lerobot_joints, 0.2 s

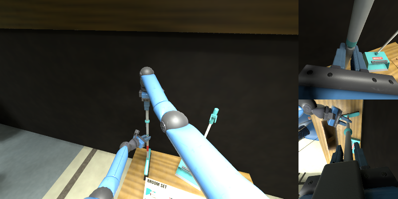R joints -20 79 32 0 -110 -62, 713 15 758, 0 0 -100, 99 -13 0, 30. L joints -7 25 53 69 -38 99, 715 13 444, 66 -65 -37, -70 -71 0, 18. Torso joints 833. Base. Head 0 34. Camera 119 0 1221, 82 0 -57, 0 -100 0
{"right_j1.pos": -20.0, "right_j2.pos": 78.7, "right_j3.pos": 31.6, "right_j4.pos": 0.2, "right_j5.pos": -110.4, "right_j6.pos": -62.4, "right_grip.pos": 32, "left_j1.pos": -6.7, "left_j2.pos": 25.1, "left_j3.pos": 53.4, "left_j4.pos": 69.0, "left_j5.pos": -37.6, "left_j6.pos": 99.4, "left_grip.pos": 19, "t1.pos": 832.8, "forward.pos": 0.0, "left.pos": 0.0, "turn_left.pos": 0.0, "pan.pos": 0.1, "tilt.pos": 34.4}

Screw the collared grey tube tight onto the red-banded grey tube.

{"right_j1.pos": -20.0, "right_j2.pos": 78.2, "right_j3.pos": 32.7, "right_j4.pos": 0.1, "right_j5.pos": -110.6, "right_j6.pos": -90.9, "right_grip.pos": 32, "left_j1.pos": -6.8, "left_j2.pos": 25.0, "left_j3.pos": 53.4, "left_j4.pos": 68.9, "left_j5.pos": -37.5, "left_j6.pos": 99.3, "left_grip.pos": 0, "t1.pos": 832.9, "forward.pos": 0.0, "left.pos": 0.1, "turn_left.pos": 0.0, "pan.pos": 0.3, "tilt.pos": 34.5}
